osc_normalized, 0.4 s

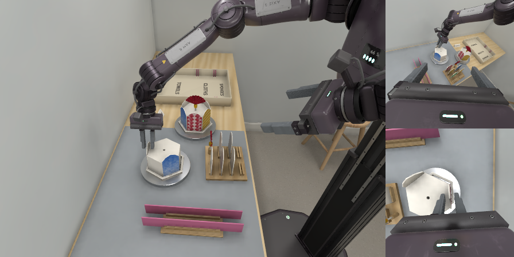R 621 -359 121, 11 27 -96, 92 -38 0, 22. L 363 -26 452, 35 -77 -54, -84 -51 19, 110. Base. Camera 686 308 757, -26 -72 -65, -94 33 1

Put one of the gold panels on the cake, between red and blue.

[-0.025, 0.007, 0.116, 0.000, 0.000, 0.000, 0.60, 0.000, 0.000, 0.000, 0.000, 0.000, 0.000, -1.00, 0.000, 0.000, 0.000]
